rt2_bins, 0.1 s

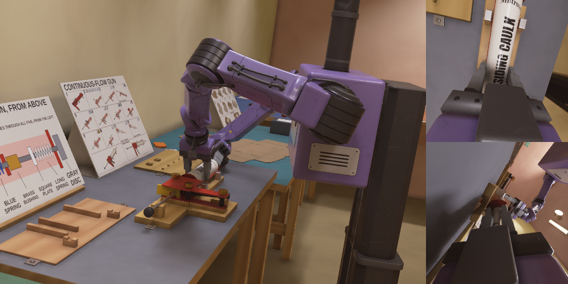R 348 -374 41, 1 99 -15, -66 12 74, 21. L 380 -209 51, -7 -40 -91, -98 18 0, 49. Base. Camera 227 1367 492, 7 -98 -21, -99 -10 12

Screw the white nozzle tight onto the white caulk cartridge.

0 128 128 128 128 128 128 209 128 128 128 128 128 128 135 128 128 128
